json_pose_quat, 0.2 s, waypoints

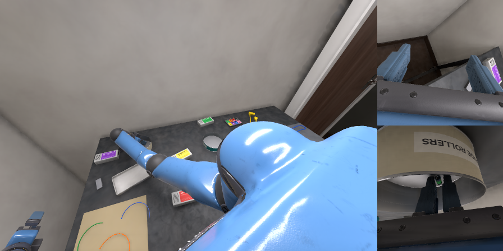R 721 -264 21, 12 -55 -83, 98 21 0, 14. L 548 263 130, 81 8 -58, 40 -79 45, 94. Base. Head -46 41. Camera 88 -61 694, 52 -54 -66, -72 -69 0
{"right": {"position": [0.721, -0.264, 0.021], "rotation": [0.230, 0.601, 0.743, -0.185], "gripper": 0.014}, "left": {"position": [0.548, 0.263, 0.130], "rotation": [0.111, 0.836, 0.300, 0.446], "gripper": 0.094}, "base": [0.000, 0.000, 0.000], "head": [-0.808, 0.722]}

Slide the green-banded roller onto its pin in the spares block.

{"right": {"position": [0.721, -0.264, 0.019], "rotation": [0.228, 0.601, 0.744, -0.184], "gripper": 0.000}, "left": {"position": [0.549, 0.263, 0.130]}, "head": [-0.807, 0.722]}
